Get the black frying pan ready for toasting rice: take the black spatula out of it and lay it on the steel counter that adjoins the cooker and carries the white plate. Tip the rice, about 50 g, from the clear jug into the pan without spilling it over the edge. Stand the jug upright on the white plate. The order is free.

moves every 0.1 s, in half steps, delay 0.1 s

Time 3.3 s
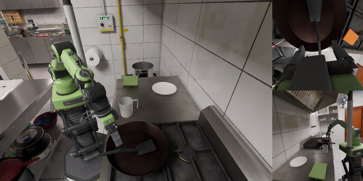C533 R467628346525595484540474412094e413544399

R495500498500502500500
hold
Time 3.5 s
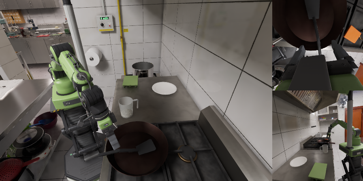C533 R467629345525595484540474412094e412544399

hold
R496496500
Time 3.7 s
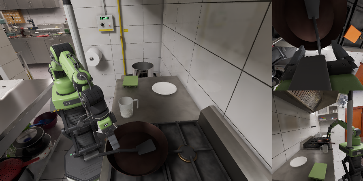C533 R467629346525595484540475412094e413544399

R497500499500500500460
R502508499500500500460
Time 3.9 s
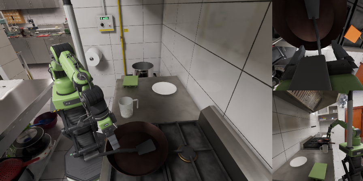C533 R467629345525595484540475412094e413544399

R508522498500500500460
R513534495
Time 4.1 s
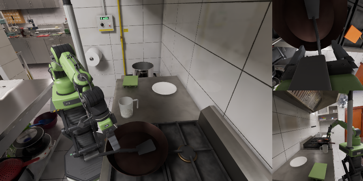C533 R468632345525596484540475412081e414546398

R514542492499500498460
R512540493499500498472
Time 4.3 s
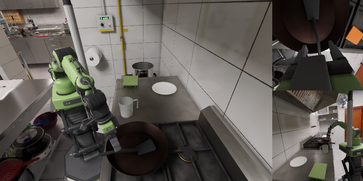C533 R470636344525595484540475412060e415550397

R510538494499500498480
R509534495
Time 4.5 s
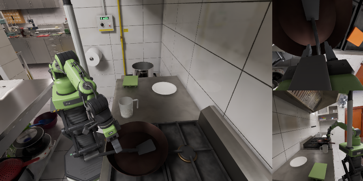C533 R471640343525595484539474412040e417554396

R504528495500500500490
R503518496
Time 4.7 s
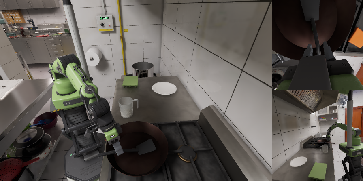C533 R472644343525595484539474412030e418557395

R500510500
R498502501
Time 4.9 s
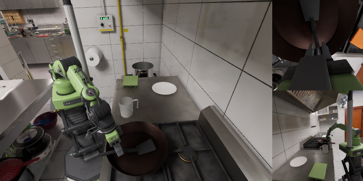C533 R472645342525595484540475412030e418559394

hold
hold
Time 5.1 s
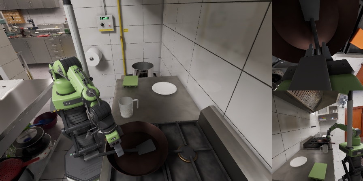C533 R472646343525595484539475412030e418559394

R498498501500500500470
hold
hold
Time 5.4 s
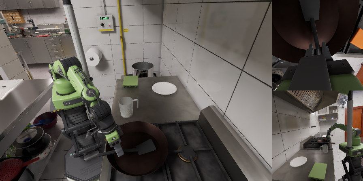C533 R472646342525595484540475412030e418559394

hold
hold
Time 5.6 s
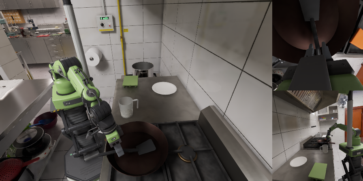C533 R473646342525595484540475412020e418559394

hold
hold
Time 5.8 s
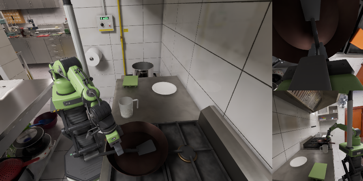C533 R473646342525595484540475412014e418559394

hold
R497490502
R497482502
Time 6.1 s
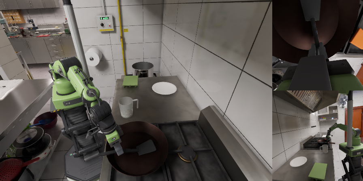C533 R472645343525595484540475412014e418559395

R498462501
R499442503
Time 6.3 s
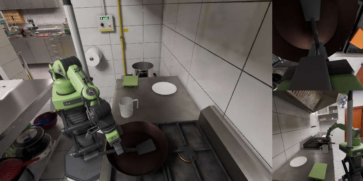C533 R473641342525595484540475412014e418557395

R499426507
R500424512
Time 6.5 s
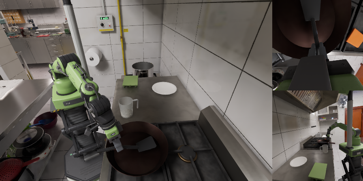C533 R473635343525595484540475412014e417553396

R501436513
R501456513
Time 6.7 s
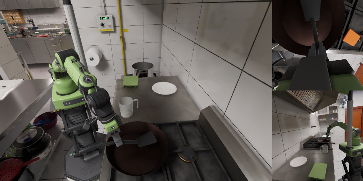C533 R473628344525595484540475412014e416549398

R500474509
hold
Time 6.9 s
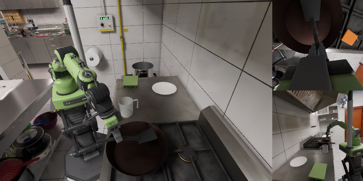C533 R473625345525595484540475412014e416547399

hold
hold
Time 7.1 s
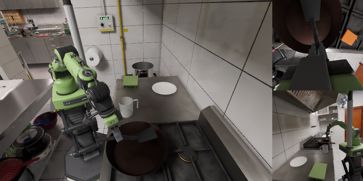C533 R473625345525595484540475412014e416547399

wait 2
R494494501
R492494502
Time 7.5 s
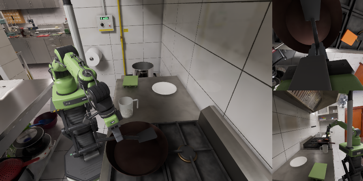C533 R473625345525595484540475412014e416547399

hold
R497496502
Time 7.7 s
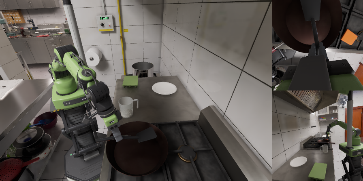C533 R473625346525595484540475412014e415546399

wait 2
R498492513
R500488528499502498500
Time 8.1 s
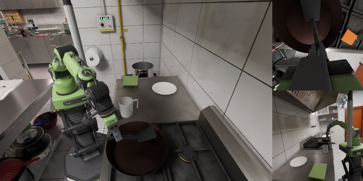C533 R473625346525595484540475412014e415546400

R504480555
R507476581501504497500
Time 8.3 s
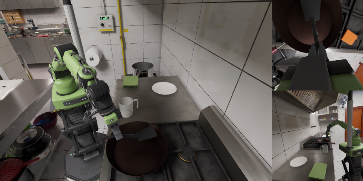C533 R473624349525595483539474411014e415541403

R506476600500506496500
R506480609501508493500
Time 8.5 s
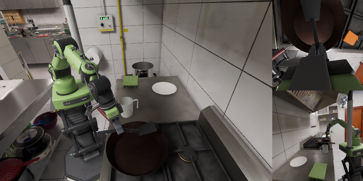C533 R474621361527595482536473411014e415535409

R509484614501510493500e489448554
R510488616501510493500
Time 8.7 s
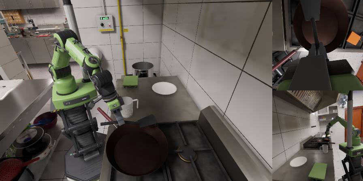C533 R475620370528594482533472410014e413529415

R510490616501510493500
R509494614501510493500
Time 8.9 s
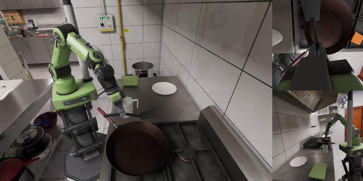C533 R476619382530593480529472409014e413525421

R509498614502510492500
R509502614502510492500
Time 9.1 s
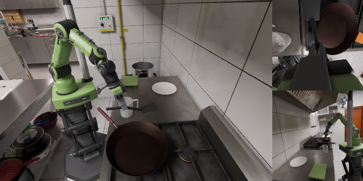C533 R478619397532592479523471407014e413522427

R509508614501510493500
R509512614501510493500
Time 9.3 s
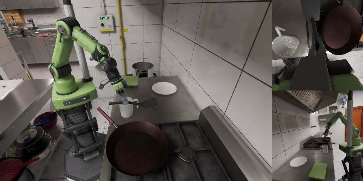C533 R479619406534592479520471406014e413521433

R509516614502508492500
R508522612501508490500
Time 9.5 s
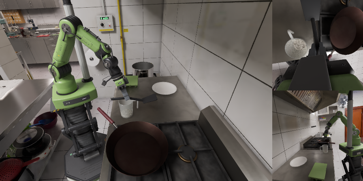C533 R480621418535591478516471406014e415520438

R509530610500510491500
R510536607500510491500
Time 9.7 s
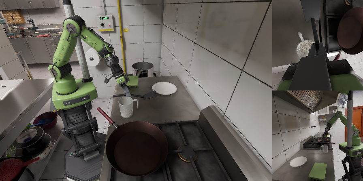C533 R481624430538590477512470405014e419522444

R508544604502510492500
R507554599502510492500
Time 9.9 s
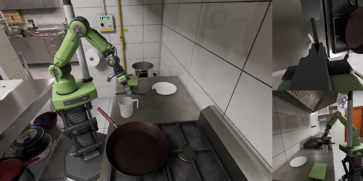C533 R482628441540588475507470405014e424525450

R507566590501510490500
R507576581501508490500
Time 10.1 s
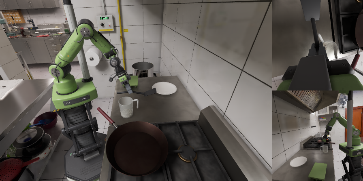C533 R483635451541588474503471404014e429531457

R504584564502508492500
R502590549502506495500
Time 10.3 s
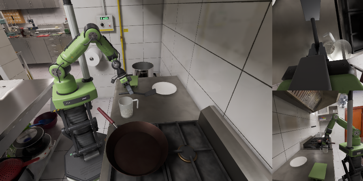C533 R484644459543586474499471404014e435539463

R500582532502504495500
R499566519
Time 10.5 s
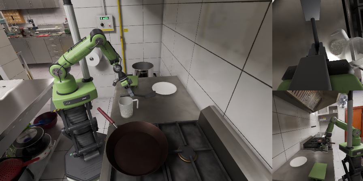C533 R484654464544586473496472404014e439547467

R499548510
R497532504
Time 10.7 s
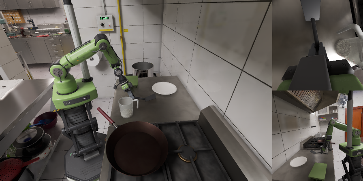C533 R484661466545585473496472404014e441553469

R497520499
R498512501
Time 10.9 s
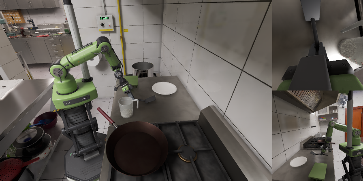C533 R484663466545585473496472404014e442555469

R498508501
R498504501
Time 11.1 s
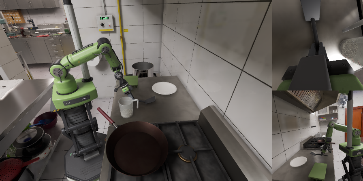C533 R484665466545585473496472404014e442556470

R497502499
hold
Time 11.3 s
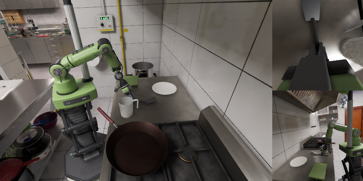C533 R484665466545585473495472404014e442556470

hold
R498498501
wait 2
R497498499
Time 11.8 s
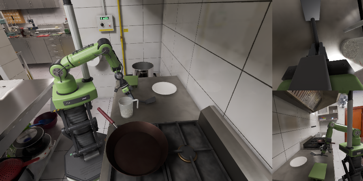C533 R485665466545585473496472404014e442556470

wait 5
R498498501500500500513
hold
hold
hold
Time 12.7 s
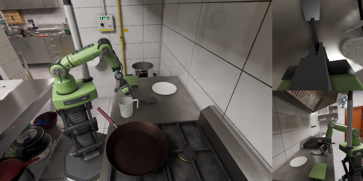C533 R485665466545585473496472404017e442556470

hold
hold
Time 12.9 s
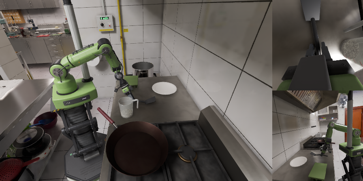C533 R485665466545585473496472404027e442556470

R496492500
R491482500
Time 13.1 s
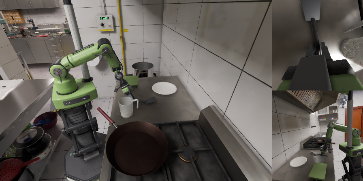C533 R484665466545585473496472404027e442556470

R488470502500504500503
R490454503499512498500
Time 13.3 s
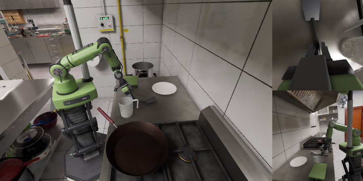C533 R483662466545585473495472404027e441553470

R492450502499522498505
R494460501500532496500
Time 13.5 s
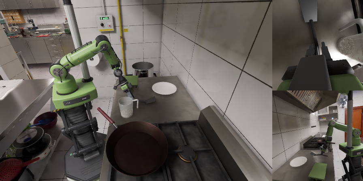C533 R483656467542585468485472405032e439550471

R497470495500536496506
R499472494499538494500
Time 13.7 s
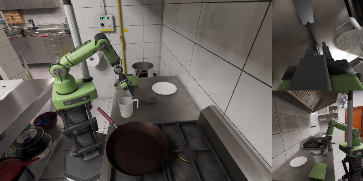C533 R482654466540584464475472407033e438549473

R501472493498538492500
R502472495498538492500
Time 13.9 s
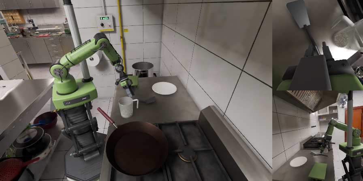C533 R483651466537583458461473412033e437549475

R502474492498538492503
R504474491497538490500
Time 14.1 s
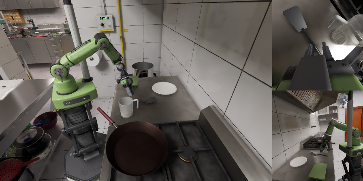C533 R483649465533582453449474418036e437549477

R506474490494538490500
R506474490493536488500
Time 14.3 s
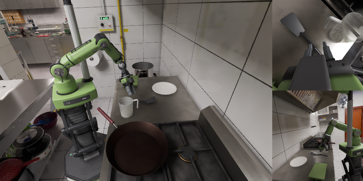C533 R484646464528579446434475429036e437551479

R506476490495536487500
R507476487494536485500
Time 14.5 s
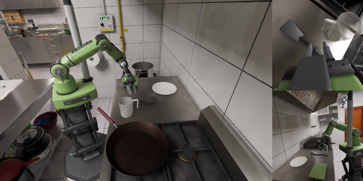C533 R485644463525577442427476436036e437553481

R508478486492534486500
R511480487492534486500
